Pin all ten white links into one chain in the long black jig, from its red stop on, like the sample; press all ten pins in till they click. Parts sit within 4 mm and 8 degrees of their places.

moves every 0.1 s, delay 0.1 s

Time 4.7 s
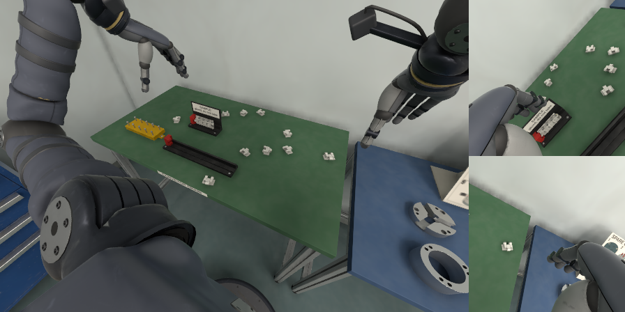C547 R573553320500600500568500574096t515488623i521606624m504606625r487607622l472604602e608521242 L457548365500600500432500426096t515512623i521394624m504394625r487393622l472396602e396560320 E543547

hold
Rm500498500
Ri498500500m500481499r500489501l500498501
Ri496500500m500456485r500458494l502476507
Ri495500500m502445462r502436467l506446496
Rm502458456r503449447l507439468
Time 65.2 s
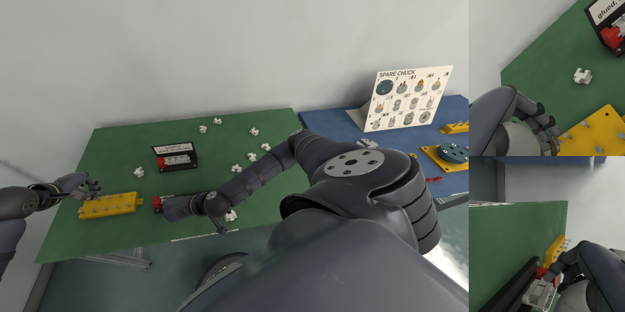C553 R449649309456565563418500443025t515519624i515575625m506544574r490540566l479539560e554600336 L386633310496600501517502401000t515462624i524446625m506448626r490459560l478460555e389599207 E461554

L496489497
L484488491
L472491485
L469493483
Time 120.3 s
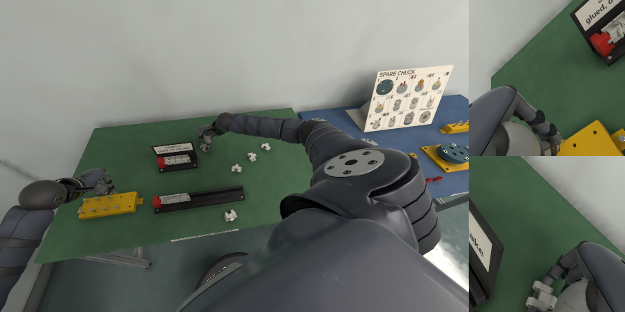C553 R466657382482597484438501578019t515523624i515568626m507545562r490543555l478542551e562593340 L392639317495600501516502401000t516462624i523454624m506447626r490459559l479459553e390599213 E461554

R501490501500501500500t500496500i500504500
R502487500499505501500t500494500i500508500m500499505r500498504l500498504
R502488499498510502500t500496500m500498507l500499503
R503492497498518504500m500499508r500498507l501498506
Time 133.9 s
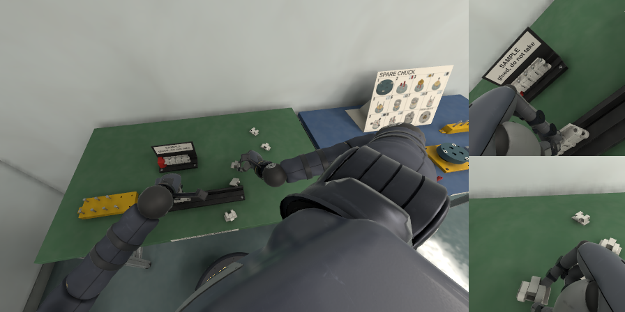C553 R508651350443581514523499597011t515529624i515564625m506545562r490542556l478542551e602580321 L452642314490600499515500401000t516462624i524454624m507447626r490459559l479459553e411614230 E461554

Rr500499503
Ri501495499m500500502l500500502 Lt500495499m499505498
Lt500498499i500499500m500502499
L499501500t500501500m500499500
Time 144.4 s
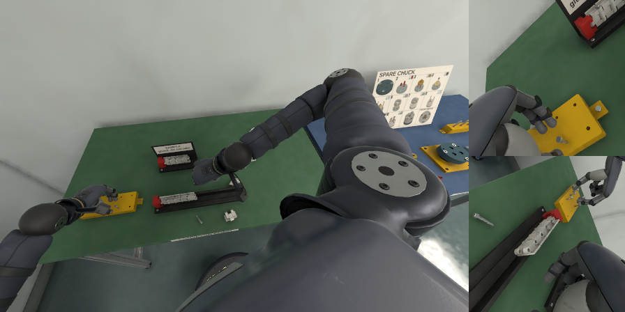C553 R480637326499593537403509475024t515520624i515574626m507544574r490540566l478539560e570561349 L394645306495600501516502401026t515474625i524433625m506433625r490459566l479461559e388599202 E461554

R520499513478517493500
R517500517478517493500
R515501520478516494500
R514503521477517496500
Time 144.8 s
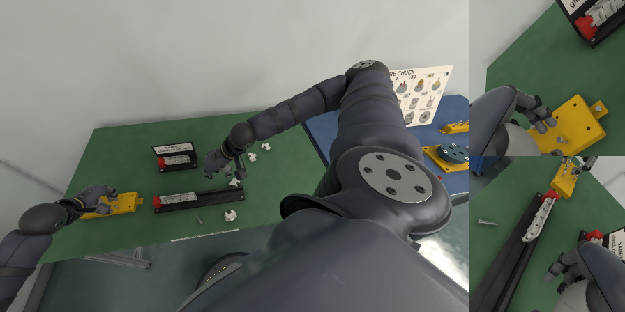C553 R489637330515599504401515496024t515520624i515574626m507544574r490540566l478539560e579555346 L394645306495600501516502401026t515474625i524433625m506433625r490459566l479461559e388599202 E461554

R515504521477517498500
R516507521478517499500
R517509521478516500500
R517513520477516501500
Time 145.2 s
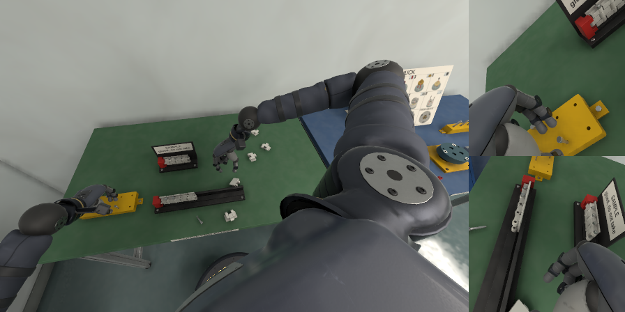C553 R496638338515594468403520514024t515520624i515574626m507544574r490540566l478539560e584555343 L394645306495600501516502401026t515474625i524433625m506433625r490459566l479461559e388599202 E461554

R516516520478516502500
R515521515481515503500
R511524508484512503500
R506523501490507502500
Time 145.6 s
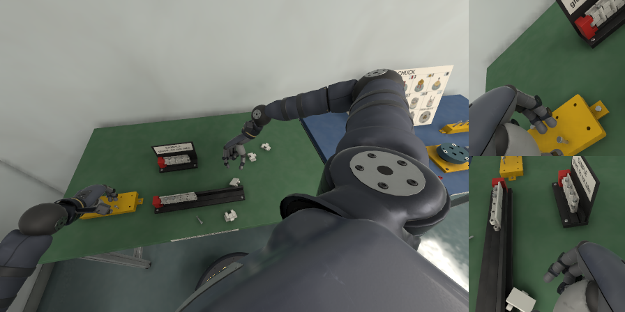C553 R503645345502579438407525529024t515520624i515574626m507544574r490540566l478539560e586559342 L394645306495600501516502401026t515474625i524433625m506433625r490459566l479461559e388599202 E461554

R502518496496503501500
R500510497e496502502
R499503498500501500500
hold
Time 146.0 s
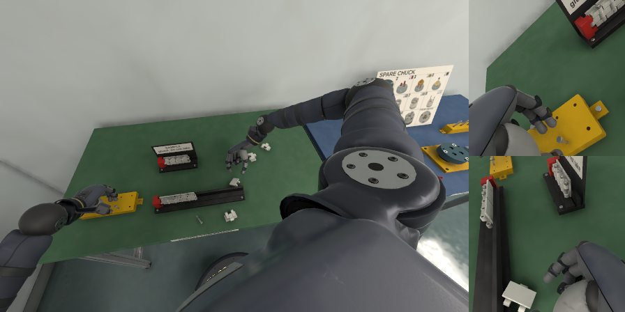C553 R504652345496573431409526533024t515520624i515574626m507544574r490540566l478539560e584563342 L394645306495600501516502401026t515474625i524433625m506433625r490459566l479461559e388599202 E461554

hold
R501504496500501501500t500504500i500495500
R501509492500502503500t500505500i500494500
R501511489t500505500i500494500
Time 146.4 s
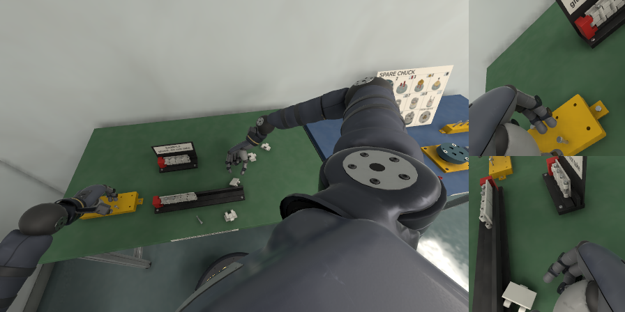C553 R504653344494572431409525534023t515521624i515573626m507544574r490540566l478539560e584564342 L394646306495600501516502401026t515474625i524433625m506433625r490459566l479461559e388599202 E461554

R500510490501501501500t500505500i500494500
R500507493t500504500i500494500
R500504496t500504500i500494500
R499502498t500505500i501494500
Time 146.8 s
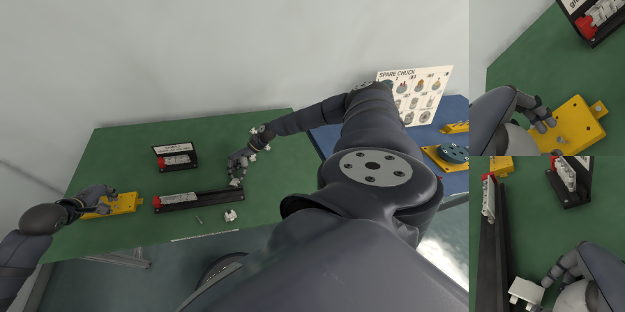C553 R504657340492573432409523536012t515527625i515565626m507544574r490540566l478539560e584565341 L394646306495600501516502401026t515474625i524433625m506433625r490459566l479461559e388599202 E461554

Rt500504499i500496499
Rt500508497i501492497m500500498r500500498l501500498
Rt501512496i502488495m500500497r500500497
Ri502489496l501500497
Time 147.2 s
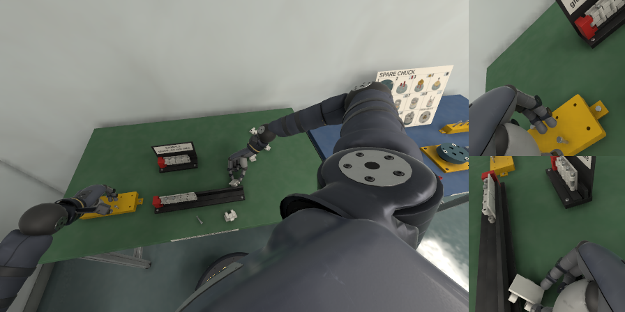C553 R504658340492573432409523536010t515528624i515563626m507544573r490540565l479539559e584566341 L394646306495600501516502401026t515474625i524433625m506433625r490459566l479461559e388599202 E461554

Ri501494499m500500497r500500497l501500497
R500496499t500501501i500500501m500500497r500500497
R500492499t500498501i500502501m500500497r500500497l500500498
R500486500t500500501i500500501m500500497l500501498
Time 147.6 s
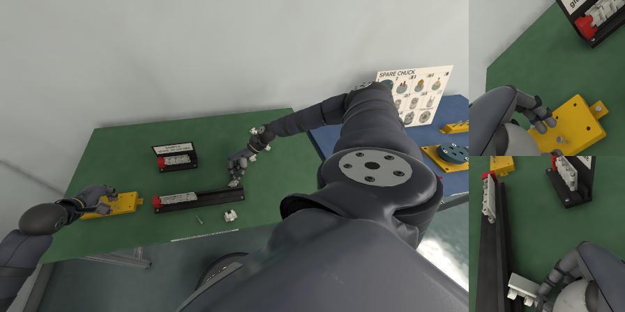C553 R504657340492573432409523535000t516538622i517552623m507544569r490540562l479539556e585565341 L394646306495600501516502401026t515474625i524433625m506433625r490459566l479461559e388599202 E461554

R501483501t500502500i500498500m500500497r500501498
R501488500t499498502i499504502m499500507r500500506l500500505
R500496500t499500502i499501502
Rt499501502
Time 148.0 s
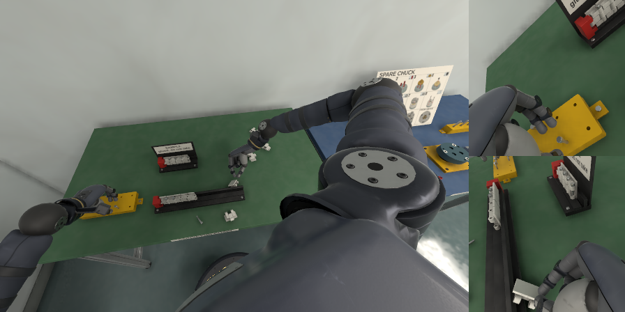C553 R504651340492573432409523536000t516538623i517553624m507544567r491540561l479540555e587563340 L394646306495600501516502401026t515474625i524433625m506433625r490459566l479461559e388599202 E461554

R500500500t500505500i500496500m500500502
R500498500t500497500i500502500
R500492499502496502500t500487500i499514500
R500486499503491504500t500478500i499523500
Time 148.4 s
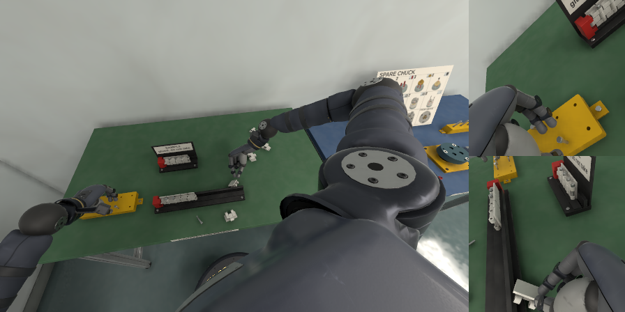C553 R504651340492573432409523535000t515539625i516553626m506544574r491540566l479539560e587563340 L394646306495600501516502401026t515474625i524433625m506433625r490459566l479461559e388599202 E461554

R501486499506485508500t500478500i499524500
R501490498508479511500
R501495497509477514500
R501497497509476515500
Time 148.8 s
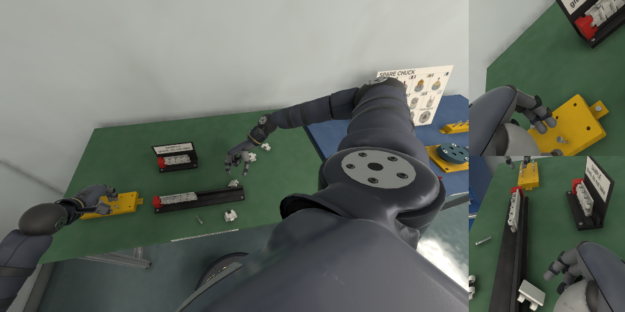C553 R504646339498578438402510517031t515515625i515579626m506544574r491540566l479539560e588562340 L394646306495600501516502401026t515474625i524433625m506433625r490459566l479461559e388599202 E461554

R502497497510476516500
R503497497510477518500
R503499497509479519500
R503499497510480520500e498502501
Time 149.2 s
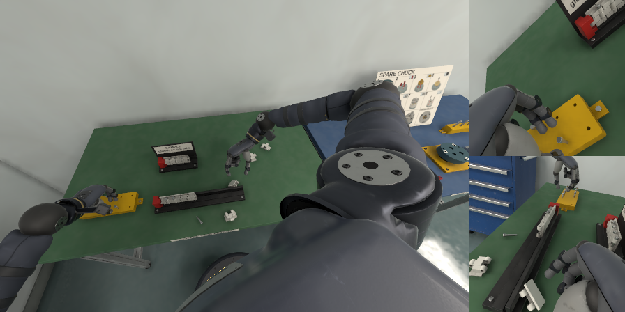C553 R505645338498586449403486482035t515513625i515581626m506544574r491540566l479539560e587565340 L394646306495600501516502401026t515474625i524433625m506433625r490459566l479461559e388599202 E461554

R504499497510480521500
R504500498510481521500
R504501497510482522500
R505500497510483523500
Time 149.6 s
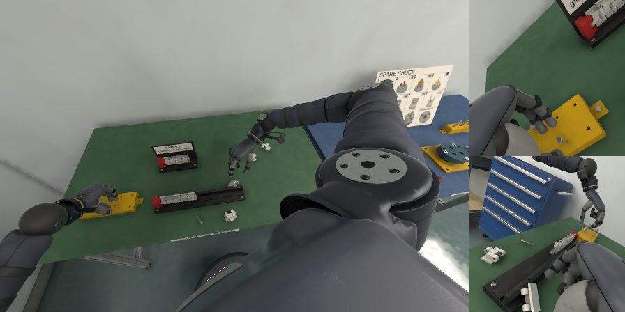C553 R506645338484590459420464451035t515513625i515581626m506544574r491540566l479539560e586566340 L394645306495600501516502401026t515474625i524433625m506433625r490459566l479461559e388599202 E461554

R505501497511485524500
R505502497511487525500
R503504497510488523500
R501507497509490520500
